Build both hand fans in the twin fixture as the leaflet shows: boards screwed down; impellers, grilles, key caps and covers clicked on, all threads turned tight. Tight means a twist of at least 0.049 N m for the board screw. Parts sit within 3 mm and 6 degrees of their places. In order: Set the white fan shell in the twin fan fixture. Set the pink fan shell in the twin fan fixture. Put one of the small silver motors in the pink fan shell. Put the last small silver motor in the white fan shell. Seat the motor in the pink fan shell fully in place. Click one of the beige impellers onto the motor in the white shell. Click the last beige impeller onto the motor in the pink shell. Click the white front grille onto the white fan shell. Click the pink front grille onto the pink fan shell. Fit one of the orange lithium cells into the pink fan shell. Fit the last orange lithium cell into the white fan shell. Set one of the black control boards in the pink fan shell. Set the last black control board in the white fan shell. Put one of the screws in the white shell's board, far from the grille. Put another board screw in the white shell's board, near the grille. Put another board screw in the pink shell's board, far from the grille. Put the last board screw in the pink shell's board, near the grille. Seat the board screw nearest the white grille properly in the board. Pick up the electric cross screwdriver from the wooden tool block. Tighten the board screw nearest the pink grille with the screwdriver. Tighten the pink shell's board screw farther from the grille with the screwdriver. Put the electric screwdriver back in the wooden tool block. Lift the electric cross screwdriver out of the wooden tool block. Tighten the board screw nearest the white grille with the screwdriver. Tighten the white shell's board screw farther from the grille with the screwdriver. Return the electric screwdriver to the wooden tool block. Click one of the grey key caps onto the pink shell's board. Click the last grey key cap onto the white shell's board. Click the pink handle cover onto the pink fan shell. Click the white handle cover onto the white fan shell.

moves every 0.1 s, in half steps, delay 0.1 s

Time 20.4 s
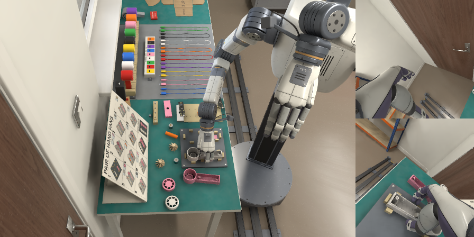C553 R544827441499600500501500400046t515515624i524577625m507577625r490542559l478540553e565759541 L562648361500600500542500591096t515512623i521394624m504394625r487393622l472396602e646636393

Rr500500504l501498503
Rr500500502l501499503
Rr500500502l501500502
hold
Rr500499501l500500501
R500490500r500499501l500500501
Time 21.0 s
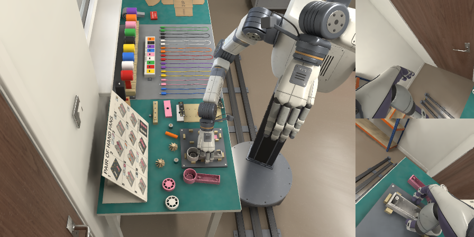C553 R544827441499600500501500400046t515516624i524577625m507577625r490541565l479539558e565759541 L562648361500600500542500591096t515512623i521394624m504394625r487393622l472396602e646636393

R500474500
R498456490t500497500i500503500m500503500r500500501
R496442471500502500500
R490448443500506500500
